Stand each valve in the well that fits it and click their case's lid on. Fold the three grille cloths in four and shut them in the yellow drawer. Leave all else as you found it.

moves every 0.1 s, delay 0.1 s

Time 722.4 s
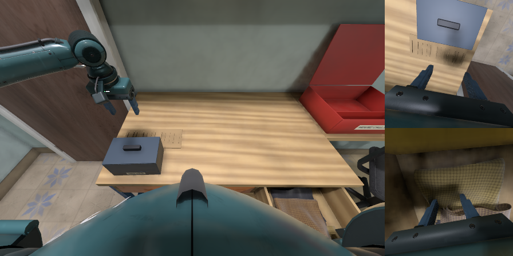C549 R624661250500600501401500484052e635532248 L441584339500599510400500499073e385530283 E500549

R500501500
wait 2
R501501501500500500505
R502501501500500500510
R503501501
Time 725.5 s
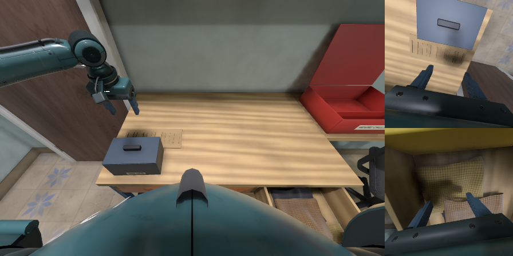C549 R627648250501600501401501484081e632518249 L441584339500599510400500499073e385530283 E500549

R495472497501494500500
R497475496502490500491
R498477495503486500500
R498479494504484500491
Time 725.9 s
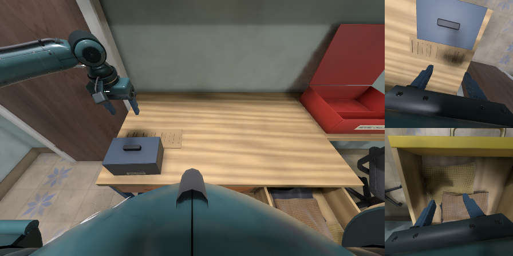C549 R626637248501600504405502470064e629507245 L442584339500599510400500499073e385530283 E500549

R497481494504484500500
R497482494503484500494
R498485495503486500500
R499488496503489500500
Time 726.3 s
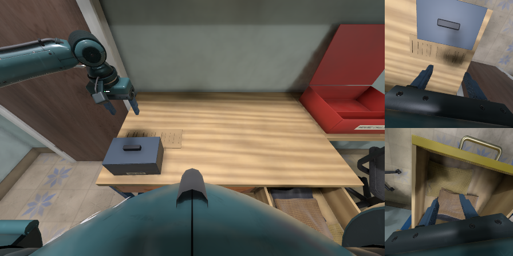C549 R625629246499600509414504449050e626499236 L441584339500599510400500499073e385530283 E500549

R499493498502494500500
R500496499500497500500
hold
hold
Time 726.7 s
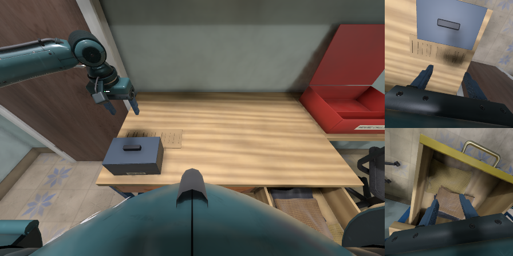C549 R624626245499599510418505443050e625497233 L442584339500599510400500499073e385530283 E500549

hold
R500500499501499500500
R500500498502498499500
R499500496504496498500
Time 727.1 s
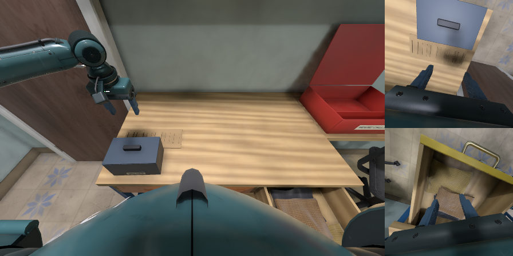C549 R624626244499599511419506442050e625497231 L442584339500599510400500499073e385530283 E500549

R499501494505493497497
R498501491507489496500
R497501489509487495500
R497500488511486495500
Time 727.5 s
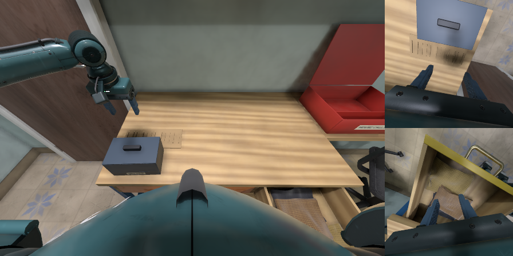C549 R624627240502598522429517432047e624499217 L441584339500599510400500499073e385530283 E500549

R497500487511486495497
R497501487511486494500
R496501488510486495500
R497501491508489497500
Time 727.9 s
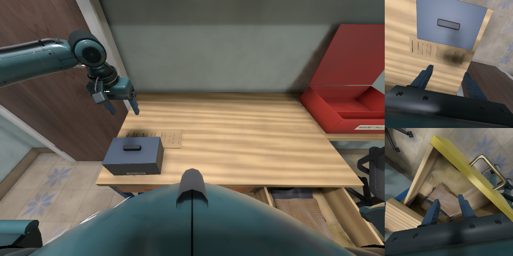C549 R622627235504593538446534423044e613506188 L441584339500599510400500499073e385530283 E500549

R498501494505493498500
R498501496503495498500e484509480
R498500496503496498500e491504491
R498500495503496499500e496500497
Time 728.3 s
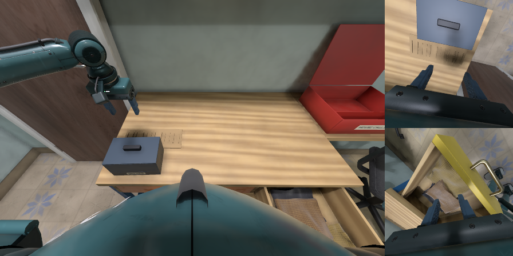C549 R621628232503590544454540421044e605512177 L441584339500599510400500499073e385530283 E500549

R499500495503495499497e499498500
R499500494504494498500e501498502
R499501494505494497500e502498502
R499501494505495497500e501499501
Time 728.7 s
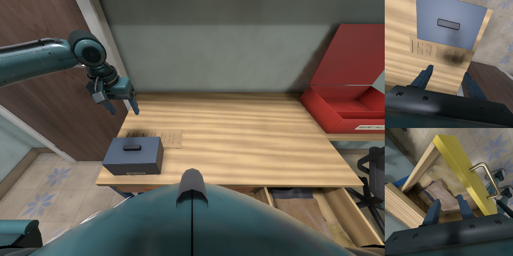C549 R620628230501587549462546420041e605511177 L441584339500599510400500499073e385530283 E500549

R499500494504495497500e499500499
R498500494504494497500e500500500
R499500496e503499503
Re506497507
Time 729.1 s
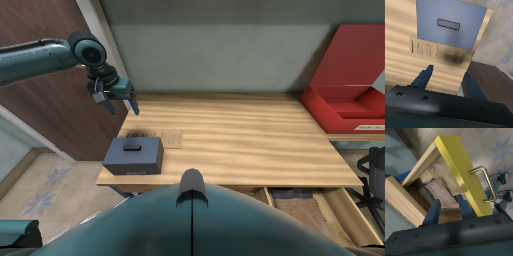C549 R620628227501584554469552420041e605511178 L442584339500599510400500499073e385530283 E500549

Re508496509
Re509497510
Re510496511
R499501500e510497511
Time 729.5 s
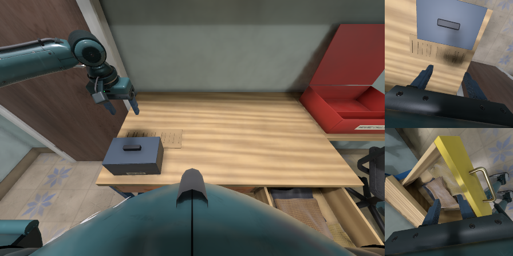C549 R620628228501584554469552420041e609509182 L442584339500599510400500499073e385530283 E500549

Re511497513
Re511497514
Re512496516
Re513497518
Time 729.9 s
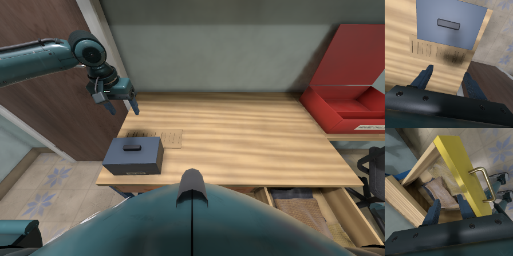C549 R620628228501584554469552420041e614508188 L441584339500599510400500499073e385530283 E500549

Re513497519
R500500499e514498521
Re515499523
Re515500525
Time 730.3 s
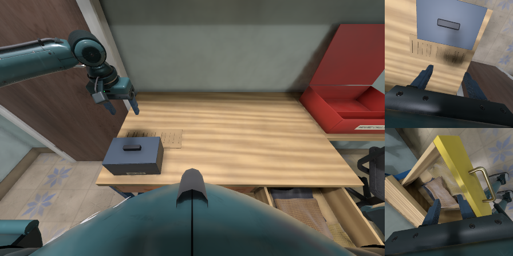C549 R620628227501584554469552420041e620507198 L442584339500599510400500499073e385530283 E500549

Re515502527
Re514503528
Re514505529
R500500500e513506528
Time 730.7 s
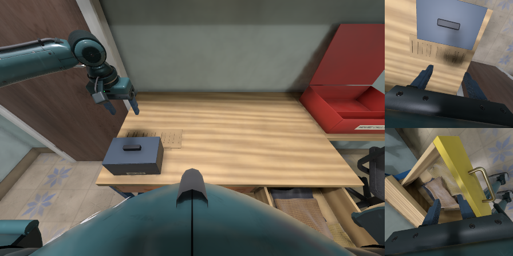C549 R620628228501584554470552420041e626508210 L441584339500599510400500499073e385530283 E500549

R500500499500501500500e511507526
Re510508526
Re509509525
R500500500e508509524
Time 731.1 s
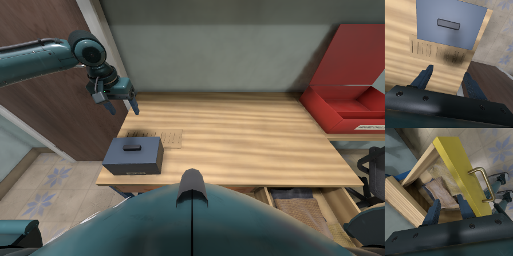C549 R620628227501584554469552420041e631511221 L441584339500599510400500499073e385530283 E500549

Re506510521
Re505510519
Re504509517
R500500499e504509517
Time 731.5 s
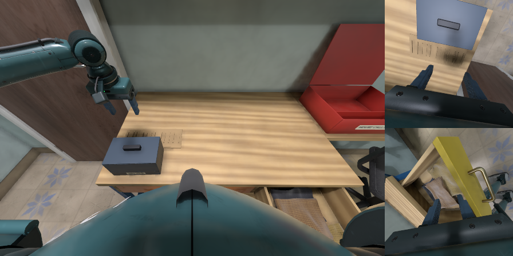C549 R620628228501584554469552420041e633515230 L441584339500599510400500499073e385530283 E500549

Re503509515
Re503509515
Re502509513
Re502509513
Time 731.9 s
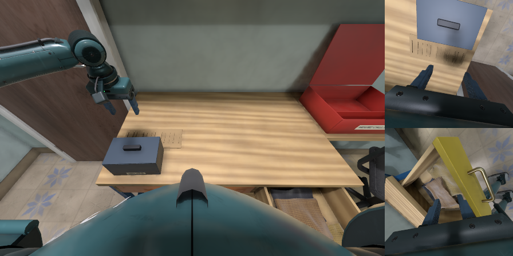C549 R620628227501584554469552420041e634519236 L442584339500599510400500499073e385530283 E500549

R500501498501499499500e502513510
R497503489506495497500e505525500
R493505481511492494497
R492506475513491493500
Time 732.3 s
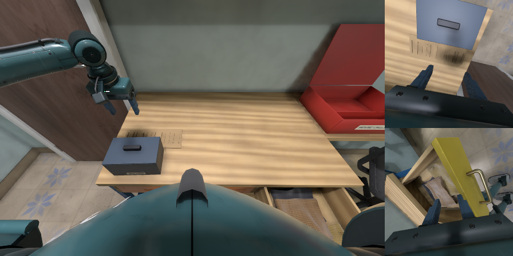C549 R618629223500579561477560423038e636530236 L442584339500599510400500499073e385530283 E500549

R491507473513492492500
R490508473513492492500
R490509473513493493497
R490512475512494494500
